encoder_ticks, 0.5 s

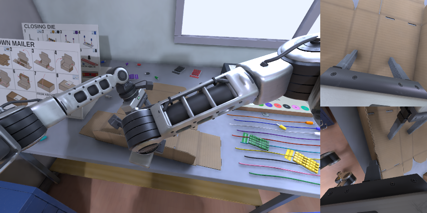R joints 93 4 -109 112 63 -79 38, 362 48 68, 39 3 -92, 90 -24 37, 0. L joints 62 22 -66 62 89 -79 -72, 526 72 18, -11 -46 -88, -97 23 0, 90. Torso joints 348. Base. Head 2 43. Camera 121 4 467, 73 3 -68, 4 -100 0
3106,2092,810,3320,2766,1154,2477,0,2759,2300,1292,2752,3060,1154,1230,90,348,0,0,2048,2076,2538

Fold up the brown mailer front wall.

3079,2129,798,3193,2809,1231,2321,0,2747,2292,1285,2734,3053,1167,1215,90,353,0,0,2048,2077,2538
